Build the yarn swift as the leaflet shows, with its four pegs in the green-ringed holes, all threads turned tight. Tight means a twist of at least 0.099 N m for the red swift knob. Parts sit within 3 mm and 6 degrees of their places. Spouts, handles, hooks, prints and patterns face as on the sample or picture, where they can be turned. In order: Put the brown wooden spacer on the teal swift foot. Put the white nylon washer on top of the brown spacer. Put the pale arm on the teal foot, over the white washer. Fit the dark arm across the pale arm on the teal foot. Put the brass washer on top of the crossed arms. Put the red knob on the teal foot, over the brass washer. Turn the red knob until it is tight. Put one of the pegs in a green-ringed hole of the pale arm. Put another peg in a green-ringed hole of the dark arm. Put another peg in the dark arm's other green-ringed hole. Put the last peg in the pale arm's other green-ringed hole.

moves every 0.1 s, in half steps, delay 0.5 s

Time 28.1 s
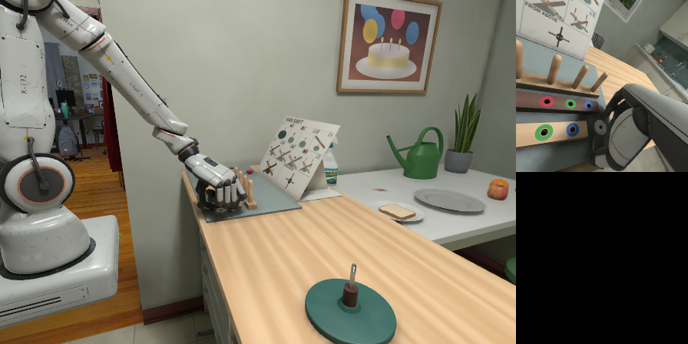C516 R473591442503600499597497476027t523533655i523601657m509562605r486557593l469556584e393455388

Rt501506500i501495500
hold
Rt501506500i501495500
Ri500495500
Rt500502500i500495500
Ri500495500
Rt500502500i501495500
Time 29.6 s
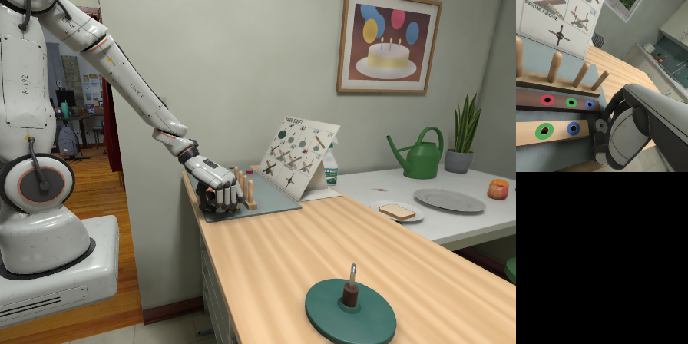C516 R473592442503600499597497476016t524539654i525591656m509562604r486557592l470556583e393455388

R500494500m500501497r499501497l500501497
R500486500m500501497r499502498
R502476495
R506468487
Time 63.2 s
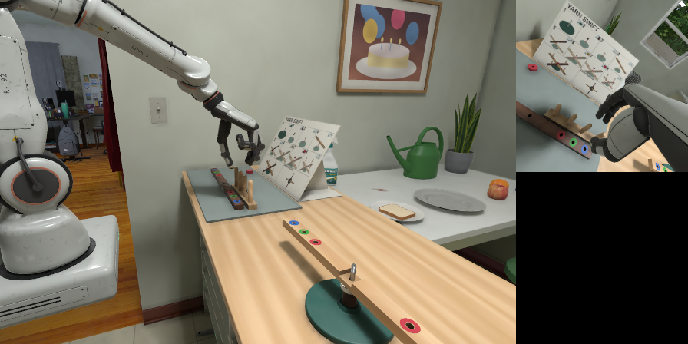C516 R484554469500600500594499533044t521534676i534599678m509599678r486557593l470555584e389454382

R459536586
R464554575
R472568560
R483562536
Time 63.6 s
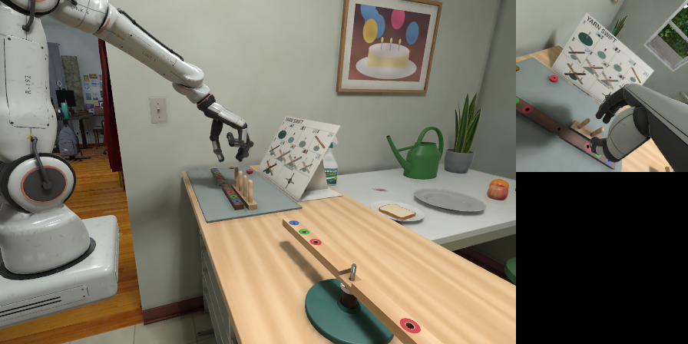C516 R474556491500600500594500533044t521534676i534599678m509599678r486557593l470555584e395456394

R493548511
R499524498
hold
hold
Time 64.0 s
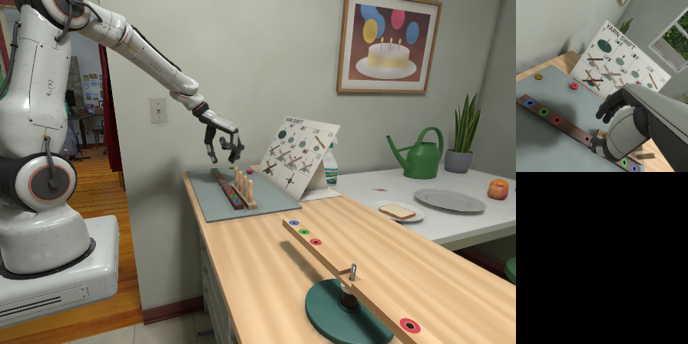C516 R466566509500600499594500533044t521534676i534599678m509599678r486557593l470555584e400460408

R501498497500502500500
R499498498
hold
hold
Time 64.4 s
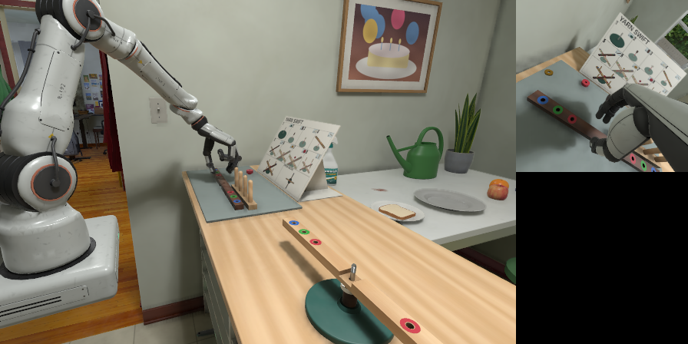C516 R464575513500600500594500533044t521534676i534599678m509599678r486557593l470555584e401461412

hold
hold
hold
R501498496
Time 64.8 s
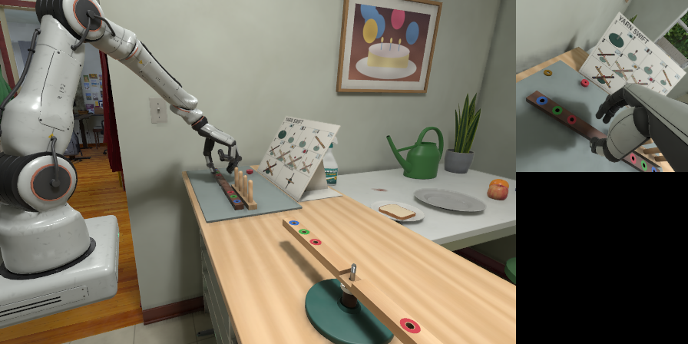C516 R464575513500600500595500532044t521534676i534599678m509599678r486557593l470555584e401461412

R502498493
hold
hold
hold
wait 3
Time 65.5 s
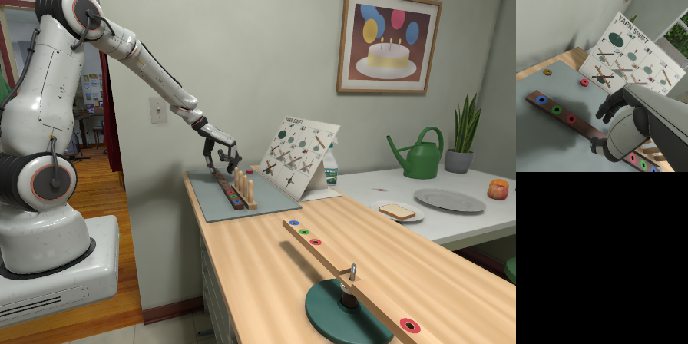C516 R465575512500600500595500533044t521534676i534599678m509599678r486557593l470555584e401461412

R501522497
R502546499
R502550499
R501532497
R501516496
R499504498
hold
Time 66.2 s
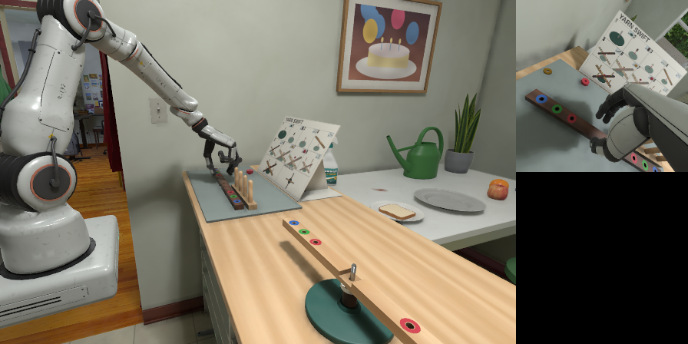C516 R465580512499600500595501533044t521534676i534599678m509599678r486557593l470555584e402463414

hold
hold
hold
hold
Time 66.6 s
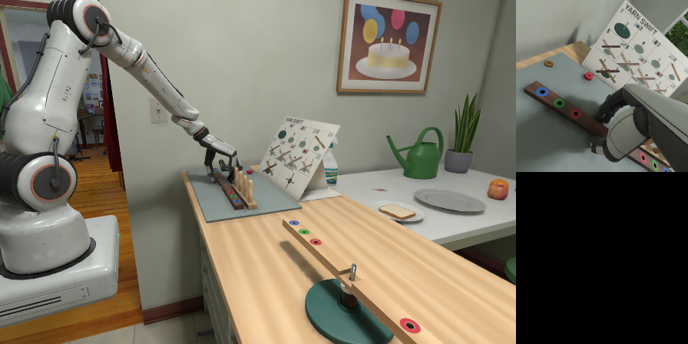C516 R465585512500600500595500533044t521534676i534599678m509599678r486557593l470555584e403464416

hold
Rt500504500i500496500m500496500
hold
Ri500496500m500496500
Rt500503500i500496500m500496500
Rt500503500i500496500m500496500
Ri500496500m500496500
Rt500503500i500496500m500496500
Rt500503500i500496500m500496500
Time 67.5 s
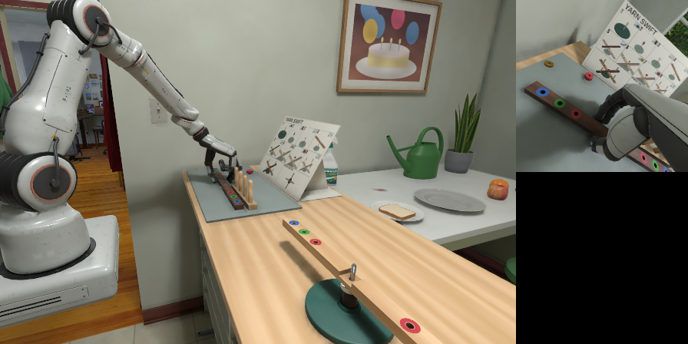C516 R465585512500600500595500533037t521537676i534595678m509596678r486557593l470555584e403464416

Rt500499500i500496500m500496500
Rt500501500i499500500m500501500
Rt501515496i499494498m500495497r500500498l500501498
Rt503530491i498488496m499489495r500500496l501500496
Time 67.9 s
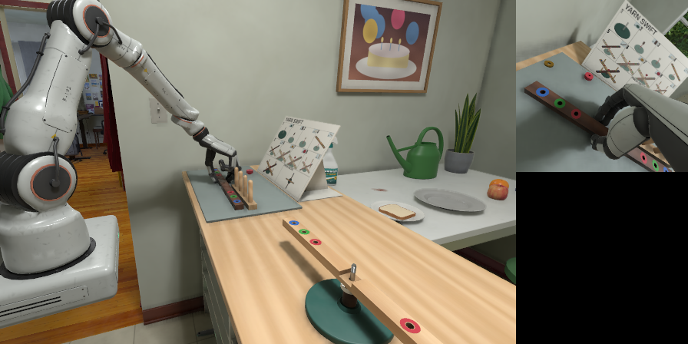C516 R465585512500600500595500533030t521539676i534590678m509591678r486557593l470555584e403464416

Rt504539486i497482494m499482493r500500496l501501496
Rm499483493r500500496l501501496
R499486496i497480493m499482492r500500496l501501496
R499468496r500501496
R499446496r500501496l500501497
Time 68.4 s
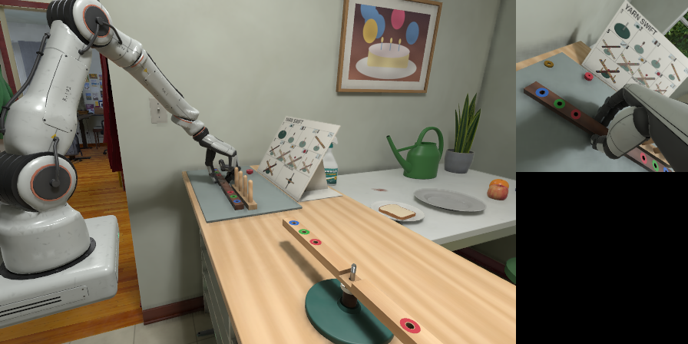C516 R465585512500600500595500532026t521542676i533588678m509589677r486557592l470556583e403464416

R501432496r500501496l500501497
R504418486
R509404471r499501497l500501497
R516402452500506500500
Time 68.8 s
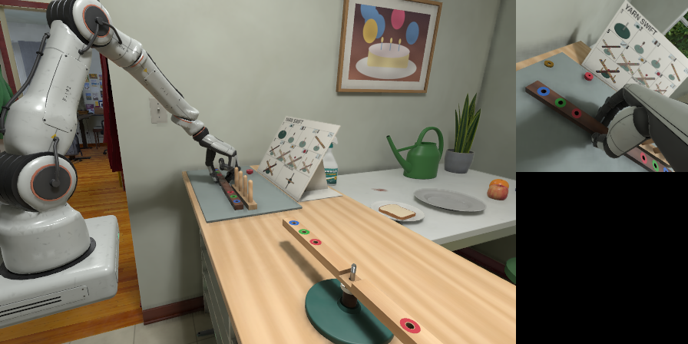C516 R465584512500600500595500532024t521543676i533588678m508588677r486557587l470556578e402463415

R522416433498518501500r499502498l500501498
R527436419498528501500
R534452406498532501500
R535470399498532501500r500502498l500501499
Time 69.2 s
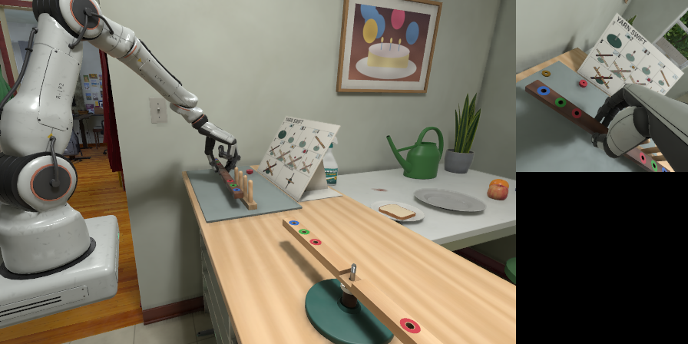C516 R466568510500600500595500532024t521543676i533588678m508588677r486558583l470558575e399459406

R537484397496530501500
R537490392496530499500
R537496392497528499500
R539500392497526499500
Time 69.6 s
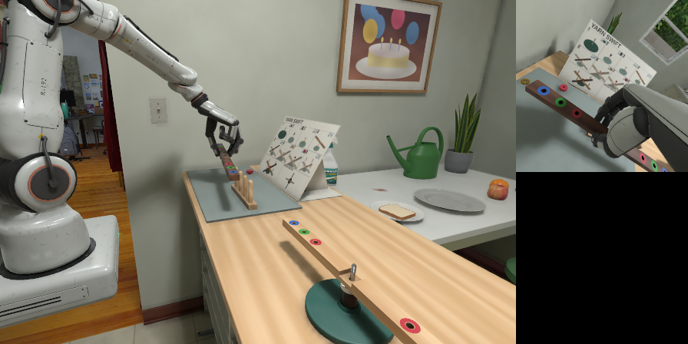C516 R471552495500600501598500518024t521543676i533588678m508588677r485560580l469559573e395456394

R542502395496524499500
R545502396496524501500
R547502397496524499500
R549502397497522499500
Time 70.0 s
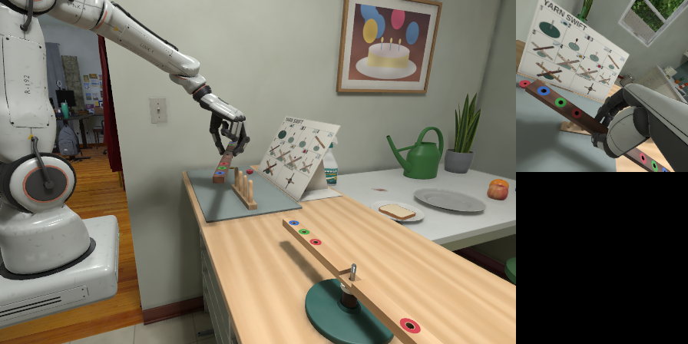C516 R478548473499600501600501496024t521543676i533588678m508588677r486561579l469560572e390454384

R550504398497520499500
R552506398496520499500
R553506402496520499500
R558506402497522499500
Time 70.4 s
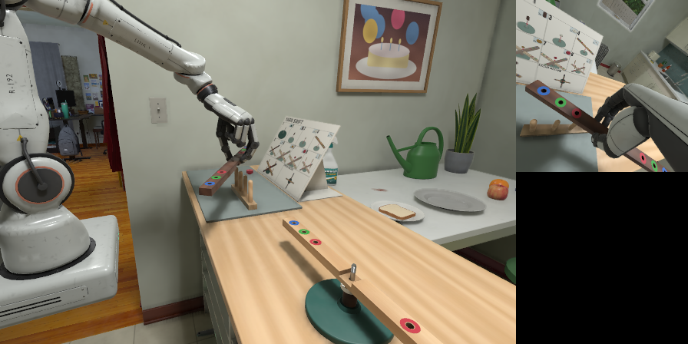C516 R487549451499600501597502478024t521543676i533588678m508588677r486561579l469560572e387454379

R558506402497522497500
R558506402497526497500
R560506403496532499500
R561506405496534499500
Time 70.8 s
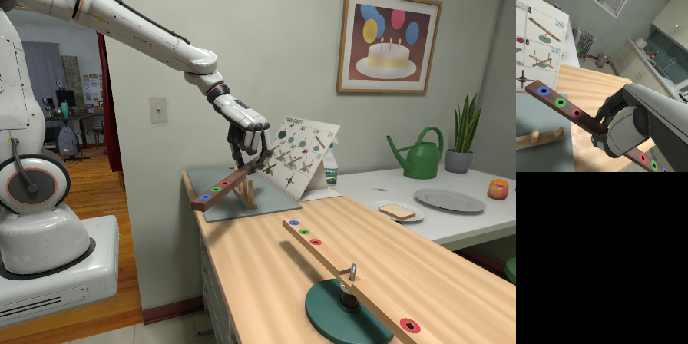C516 R498550429498600501593502464024t521543676i533588678m508588677r486561579l469560572e386454379

R561510407496532499500t503536486
R563510405497532497500
R563508407497530497500
R563508407497530499500
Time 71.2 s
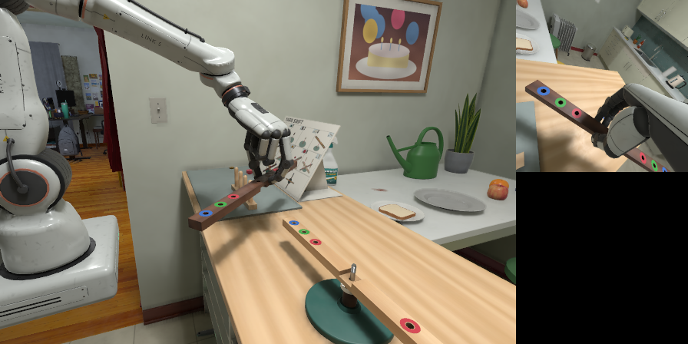C516 R510551408498600501585502447024t521543676i533588678m508588677r486561579l469560572e392454382

R563508407496530499500
R562510409496528499500
R565508410497528499500
R565510410497528499500
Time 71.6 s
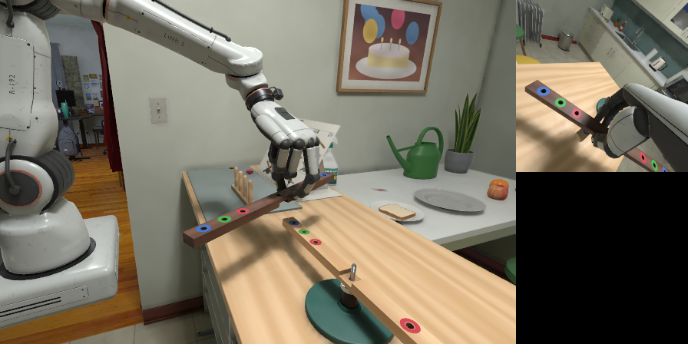C516 R523553388498600501570502429024t521543676i533588678m508588677r486561579l469560572e404456384

R563510413495526498500
R553508427497522497500
R538504445497516499500
R521502468497508499500
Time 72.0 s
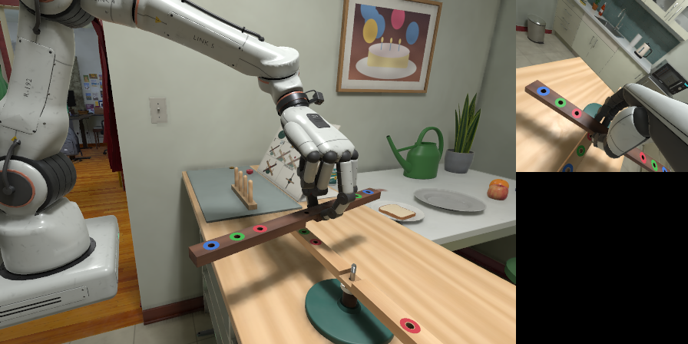C516 R537555369498600501553502415024t521543676i533588678m508588677r486561579l469560572e420461383

hold
hold
R498498501
hold
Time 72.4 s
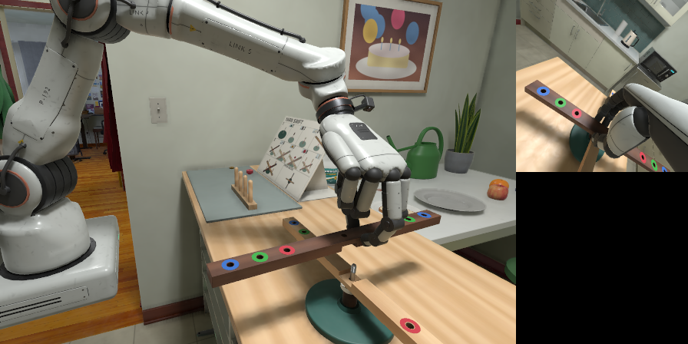C516 R550557352498600501537501407024t521543676i533588678m508588677r486561579l469560572e434468379

hold
hold
hold
hold
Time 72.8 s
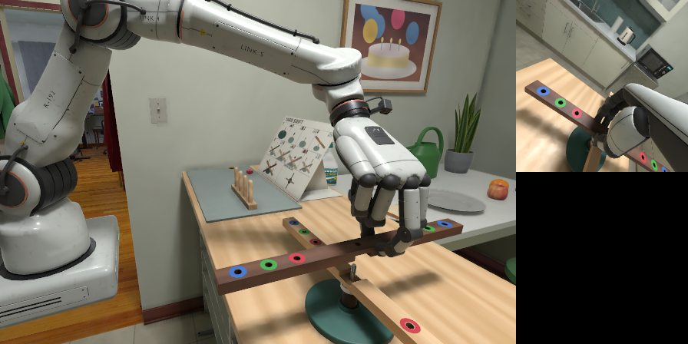C516 R552557349498600500535501406024t521543676i533588678m508588677r486561579l469560572e435468379

R496496501
hold
R496496501
hold
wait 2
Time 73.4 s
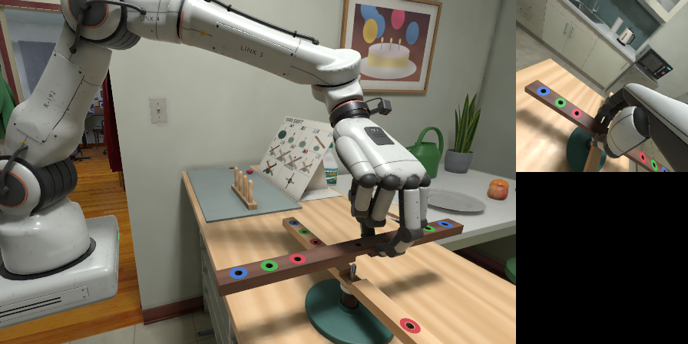C516 R552558349499600500535500406024t521543676i533588678m508588677r486561579l469560572e435468379

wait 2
R496514501498500501500
R495528504498498501500
R497532503
R496524501499498498500
R496518501
R496516501
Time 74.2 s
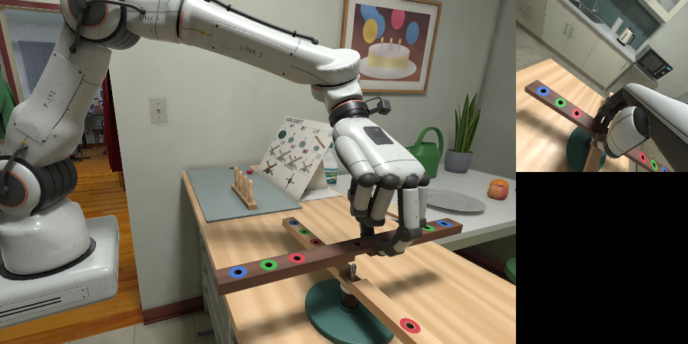C516 R551559349498600499535500406024t521543676i533588678m508588677r486561579l469560572e436469379

R498516501
R498516501
R500508500
R501502502
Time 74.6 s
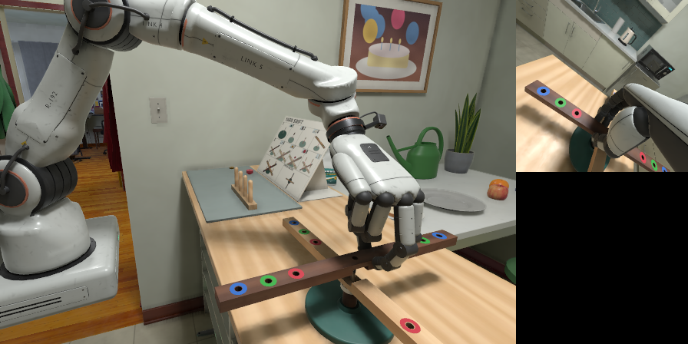C516 R551565350499600499537499407024t521543676i533588678m508588677r486561579l469560572e436469379

R496500501
R494498500
R495498498
R498498494
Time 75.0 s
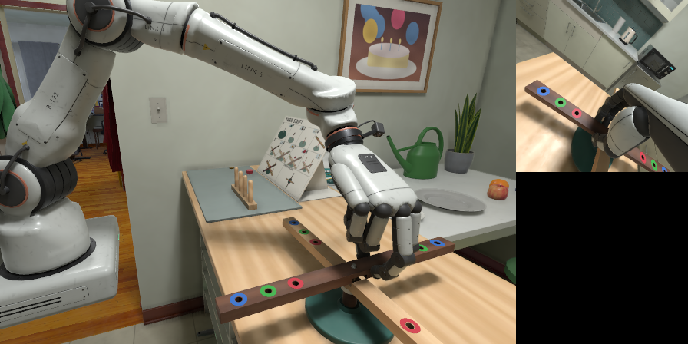C516 R551569350499600499537499407024t521543676i533588678m508588677r486561579l469560572e437470379

R499500496
R498500501
hold
hold
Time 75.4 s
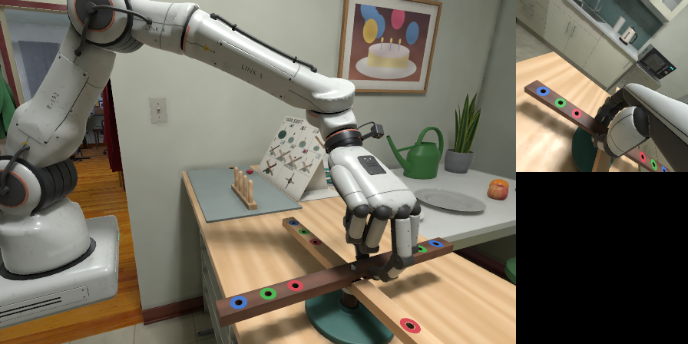C516 R551569350499600499537499407024t521543676i533588678m508588677r486561579l469560572e437470379

hold
R498504501
R496510501
R496510501
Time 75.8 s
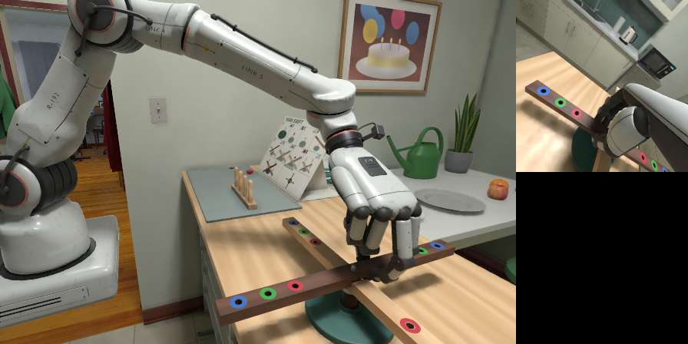C516 R551570349499600499537499407024t521543676i533588678m508588677r486561579l469560572e438470379

R498506501t502536487
hold
R498500501
hold
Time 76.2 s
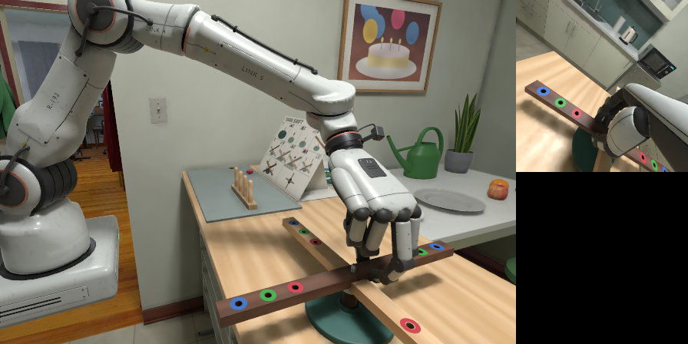C516 R551571350499600499537499407024t521543676i533588678m508588677r486561579l469560572e438470379

hold
hold
R497500499t501519495i499490497m500491497
Rt501500500i500500501m500499500
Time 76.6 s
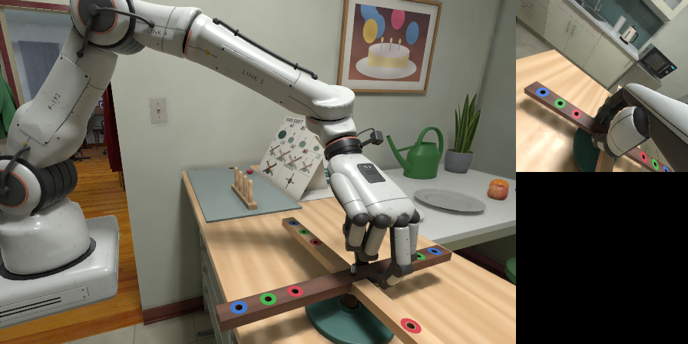C516 R551572350499600499537499407024t520543676i533588678m508588677r486561579l469560572e438470379

Rt500499500i500501500m500501500
Rt500499500i500502500m500502500
Rt500499499i500502499m500502499
Rt500498500i500503500m500503500
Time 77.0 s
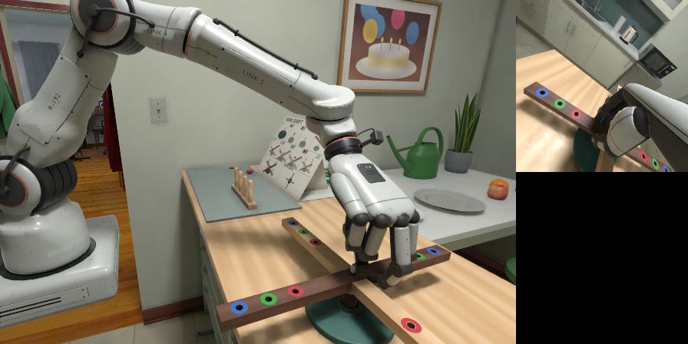C516 R551572350499600499537499407024t520543676i533588678m508588677r486561579l469560572e438471379

Rt500492500i500509500m500509500r500498505l501498505
R498496501t500493500l500498504
R498486501t501496500r500497510l501497508
R498474501r500499506l500499503
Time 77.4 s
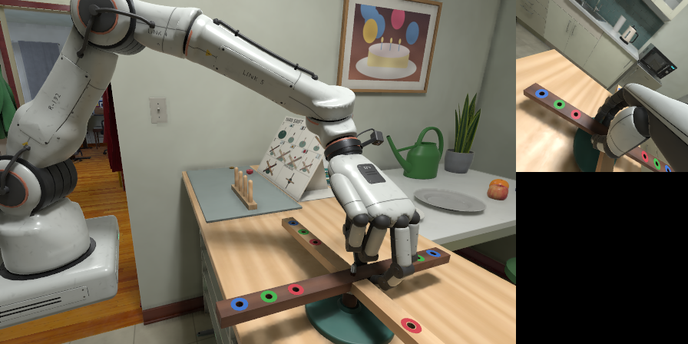C516 R551573350499600499537499407029t521540676i533590678m508591677r486561579l469560572e439471379

R497458499m501500500r500500505l502497505
R496450499r500500503l501498504
R496454501r500500503
R498464501r500500503
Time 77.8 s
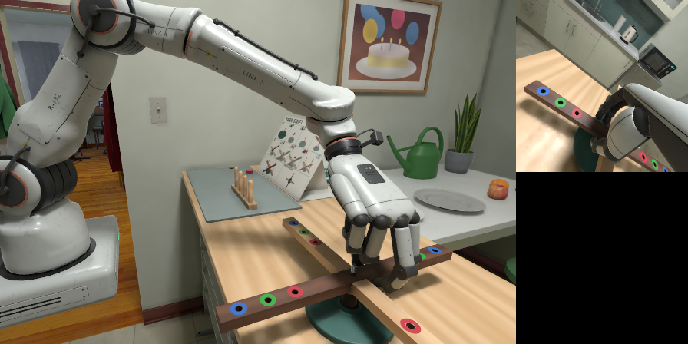C516 R551572350499600499537499407044t521533676i533599678m508599677r486559585l469557577e438470379

R500480500r500499502l500501502
R497492499r500499502
hold
hold
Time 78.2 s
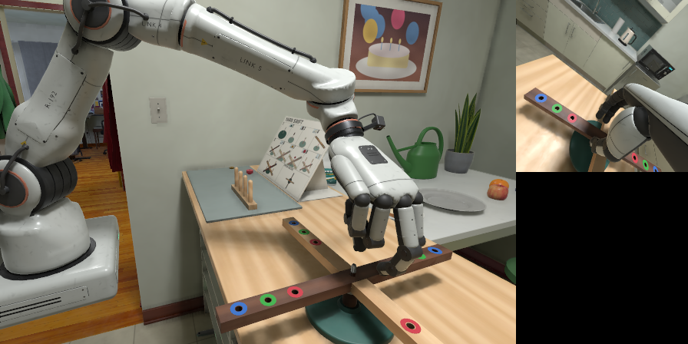C516 R551563350499600499537499407044t521534676i533599678m509599677r486558591l470554582e435469379

hold
Rt500495502i500507502m499494497
Rt500480503i497524503m498477481
Rt500465502i493534502m498464454
Rt501463499i493535498m500473446
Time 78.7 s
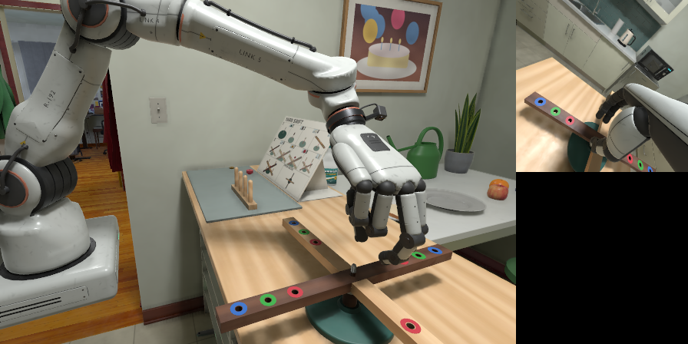C516 R551560350499600499537499407044t521534676i533599678m509599677r486557594l469555584e435468379

Rt500470496i492526495m501488457
Ri494514495m502498474
hold
Rm500499493
hold
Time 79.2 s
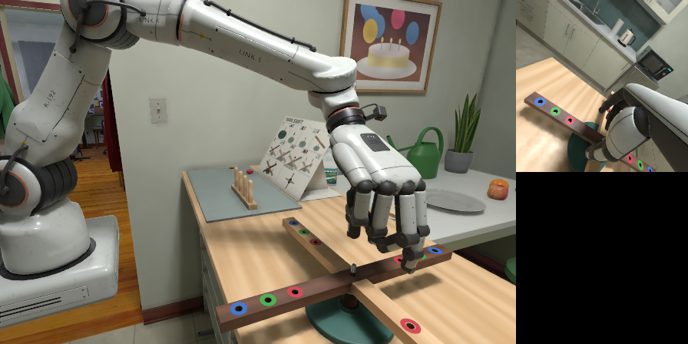C516 R551560350499600499537499407077t521501679i527634681m507564633r486557594l469555584e435468379

Ri500506498
hold
hold
hold
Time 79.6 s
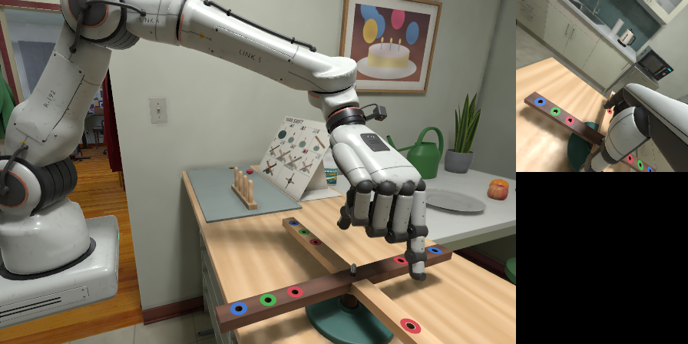C516 R551560350499600499537499407096t521485675i522643678m509562607r486557594l469555584e435468379

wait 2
R493484522500494500500t500510501i500495500
R485474549500488500500t500515501i500489500
R478476579502482499500t500515501i500490500
R474490598502476499500t500512500i500493499
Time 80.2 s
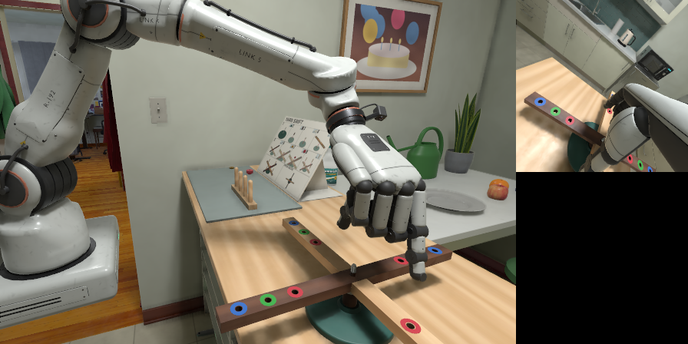C516 R551560350499600499537499407097t521485675i522645677m508561606r486557594l469555584e435468379

R471496607502474499500t500513500i500493499
R470498610504474501500t500513500i500489500
R470498605504474501500t500512500i500489500
R470498605504474501500t500510499i499488500
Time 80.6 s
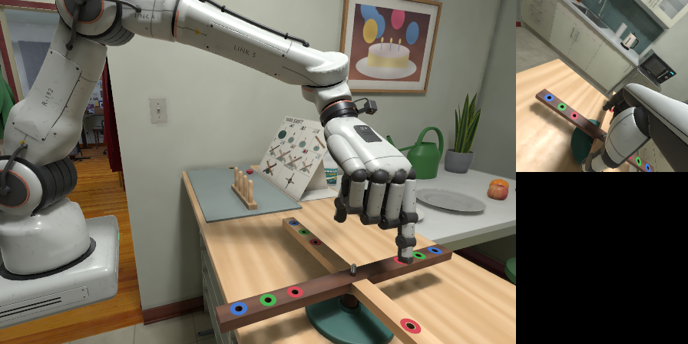C516 R549557359499600499544499410077t521499677i522633679m508561606r486557594l469555584e430465382

R471498607504476501500t500509495i499488495
R471498607504476501500t500509489i500488489
R473498606504474501500t501509484i502488481
R471500607504474501500t500504490i502490483
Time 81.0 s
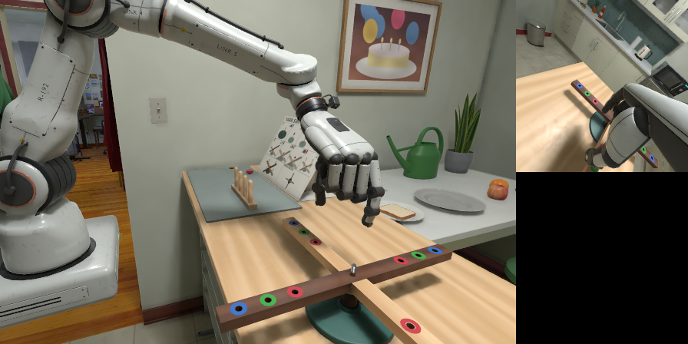C516 R543557383499600500561500421057t521514677i522622678m508561606r486557594l469555584e422462387

R470500605506476500500t501504490i502491490
R468500606506476500500t502508493i501497497
R466504605504476501500t501506494i500497500
R466506605504478501500
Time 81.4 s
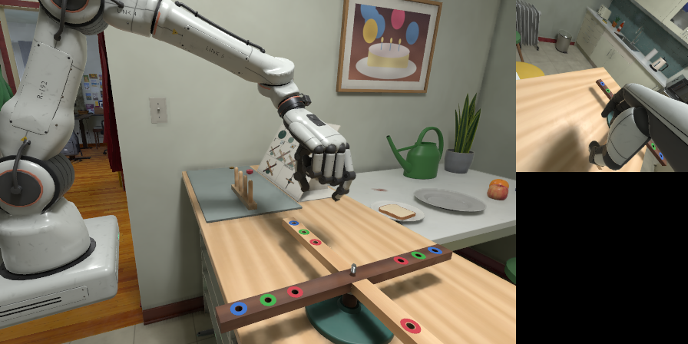C516 R537557407499600501575501434035t522527666i522605666m508561606r486557594l469555584e417460390

R466506605504478501500
R463506603504478501500t500501500
R462508600504478501500
R460510600504480501500i500499499
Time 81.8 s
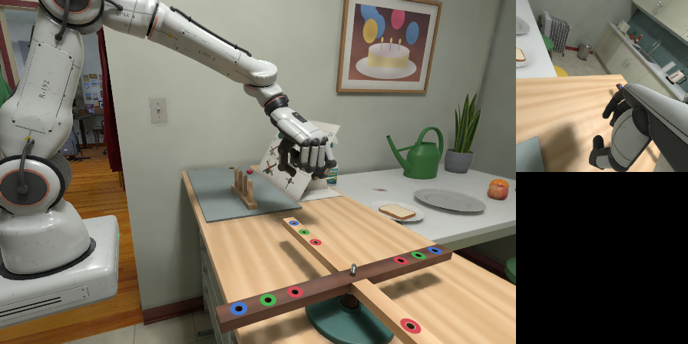C516 R531557430499600503586502448024t523535655i524598656m508561605r486557594l469555584e414460394

R460510600504480501500t501502500i500499500
R459512603504480501500
R458512601506476500500
R458512599506472500500
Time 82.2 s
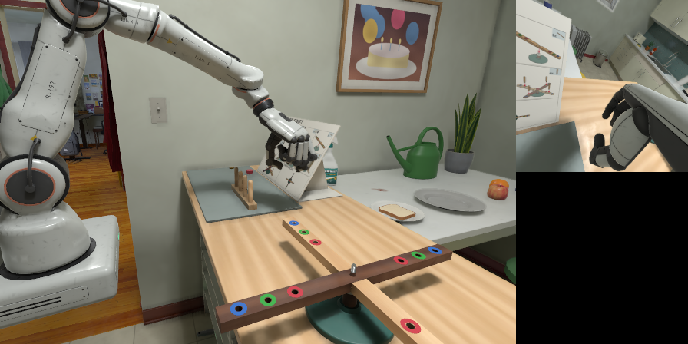C516 R523559453499600504593503463022t523535655i524596657m508561605r486557594l469555584e413460399

R458512599506470500500
R456512600506468500500
R455516598504470501500
R457514597506470500500
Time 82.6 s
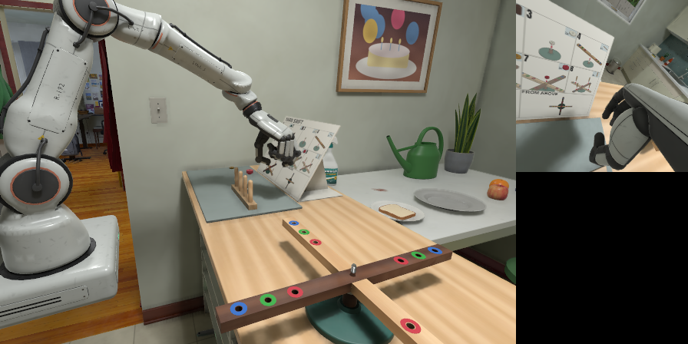C516 R514562476498600505598503479020t524537655i524596657m508561605r486557594l469555584e413462405

R455516598506470500500
R454516596506472500500
R453516596506472500500
R454516596504472501500
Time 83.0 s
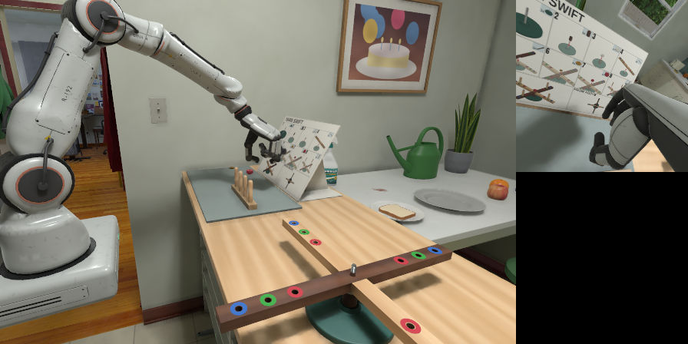C516 R505565498496600507600504501020t524537655i524596657m508561605r486557594l469555584e413465412

R453518596504472501500
R454518594506474500500
R453518592506474500500
R452518595506474500500
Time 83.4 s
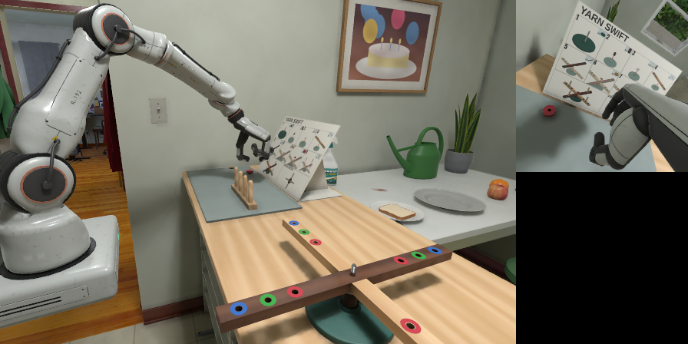C516 R495569520495600508597503523020t524537655i524596657m508561605r486557594l469555584e414469420

R452520595506474500500
R452518595506474500500
R451520593506476500500
R454518588506478500500
